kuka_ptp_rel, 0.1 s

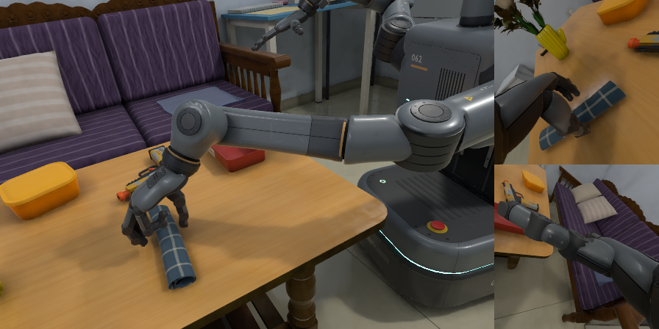R joints 95 147 -70 132 -79 71 -150, 364 -385 647, 9 -2 -100, 94 -34 9, 96, tips 125 9 36, 33 143 96, 6 153 101, -22 144 97. L joints 79 28 -60 50 50 -67 49, 811 137 480, 1 0 -100, -99 -17 -1, 62, tips 17 -8 124, 27 -86 125, 6 -86 125, -13 -40 67. Torso joints 102. Base. Camera 720 625 862, -15 -85 -50, -96 24 -11

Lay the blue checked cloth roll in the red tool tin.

L: PTP_REL {A1 -0.34, A2 -0.22, A3 -0.11, A4 -0.15, A5 -0.27, A6 0.38, A7 0.17}
L: GRIP(61.8)
